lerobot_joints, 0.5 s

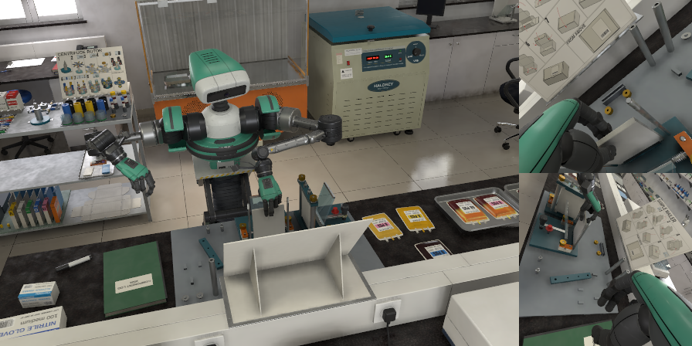R joints 87 84 -53 104 118 -86 -35, 429 -337 314, 0 0 -100, 50 86 0, 27, tips 15 26 124, 24 67 125, 7 67 125, -10 40 66, -21 39 59. L joints 104 46 -94 121 60 -85 78, 477 99 173, -5 6 -100, -100 -3 4, 3, tips 15 -37 124, 23 -55 125, 7 -55 125, -10 -41 57, -21 -41 52. Torso joints 239. Base. Camera 1816 -171 1187, -84 15 -52, 21 98 -4
{"right_j1.pos": 86.9, "right_j2.pos": 84.1, "right_j3.pos": -53.2, "right_j4.pos": 103.5, "right_j5.pos": 117.8, "right_j6.pos": -86.0, "right_j7.pos": -34.9, "right_grip.pos": 28, "right_thumb_x.pos": 15.0, "right_thumb_y.pos": 25.7, "right_thumb_z.pos": 124.0, "right_index_x.pos": 24.0, "right_index_y.pos": 67.3, "right_index_z.pos": 124.8, "right_middle_x.pos": 6.5, "right_middle_y.pos": 67.4, "right_middle_z.pos": 125.1, "right_ring_x.pos": -9.5, "right_ring_y.pos": 40.1, "right_ring_z.pos": 66.1, "right_little_x.pos": -21.5, "right_little_y.pos": 39.4, "right_little_z.pos": 59.4, "left_j1.pos": 103.8, "left_j2.pos": 45.5, "left_j3.pos": -93.6, "left_j4.pos": 121.5, "left_j5.pos": 59.7, "left_j6.pos": -84.8, "left_j7.pos": 78.5, "left_grip.pos": 3, "left_thumb_x.pos": 14.8, "left_thumb_y.pos": -36.9, "left_thumb_z.pos": 124.0, "left_index_x.pos": 22.8, "left_index_y.pos": -54.9, "left_index_z.pos": 125.4, "left_middle_x.pos": 6.7, "left_middle_y.pos": -55.4, "left_middle_z.pos": 125.0, "left_ring_x.pos": -9.5, "left_ring_y.pos": -40.6, "left_ring_z.pos": 57.4, "left_little_x.pos": -21.4, "left_little_y.pos": -40.5, "left_little_z.pos": 52.4, "t1.pos": 239.1, "forward.pos": 0.0, "left.pos": 0.0, "turn_left.pos": 0.0}

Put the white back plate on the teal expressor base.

{"right_j1.pos": 86.8, "right_j2.pos": 84.1, "right_j3.pos": -53.2, "right_j4.pos": 103.5, "right_j5.pos": 117.8, "right_j6.pos": -86.0, "right_j7.pos": -34.9, "right_grip.pos": 27, "right_thumb_x.pos": 14.8, "right_thumb_y.pos": 25.4, "right_thumb_z.pos": 124.0, "right_index_x.pos": 24.0, "right_index_y.pos": 67.3, "right_index_z.pos": 124.8, "right_middle_x.pos": 6.5, "right_middle_y.pos": 67.4, "right_middle_z.pos": 125.1, "right_ring_x.pos": -9.5, "right_ring_y.pos": 40.1, "right_ring_z.pos": 66.3, "right_little_x.pos": -21.3, "right_little_y.pos": 39.5, "right_little_z.pos": 59.3, "left_j1.pos": 103.5, "left_j2.pos": 44.9, "left_j3.pos": -93.2, "left_j4.pos": 119.3, "left_j5.pos": 61.4, "left_j6.pos": -84.5, "left_j7.pos": 76.8, "left_grip.pos": 0, "left_thumb_x.pos": 16.8, "left_thumb_y.pos": -53.5, "left_thumb_z.pos": 117.8, "left_index_x.pos": 21.4, "left_index_y.pos": -46.8, "left_index_z.pos": 122.4, "left_middle_x.pos": 5.5, "left_middle_y.pos": -48.1, "left_middle_z.pos": 121.4, "left_ring_x.pos": -10.2, "left_ring_y.pos": -43.3, "left_ring_z.pos": 55.7, "left_little_x.pos": -21.1, "left_little_y.pos": -40.6, "left_little_z.pos": 52.2, "t1.pos": 239.1, "forward.pos": -0.1, "left.pos": 0.0, "turn_left.pos": 0.0}
